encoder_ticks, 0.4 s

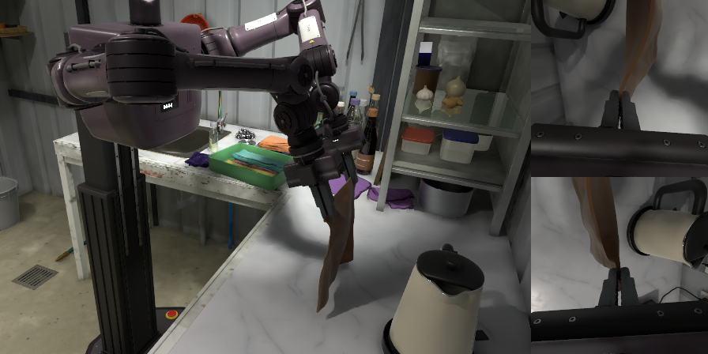R joints 106 27 -103 99 -74 -11 71, 567 -79 267, 42 1 -91, 91 2 42, 4. L joints 118 27 -119 104 -63 -4 76, 565 108 267, 43 1 -90, -90 -1 -43, 3. Torso joints 773. Camera 753 -802 676, -38 83 -42, 90 44 5
3249,2356,879,3176,1207,1920,2850,4,3392,2359,695,3228,1331,2000,2909,3,773

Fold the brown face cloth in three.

3248,2352,879,3172,1208,1920,2850,0,3393,2362,695,3231,1331,1999,2908,0,773
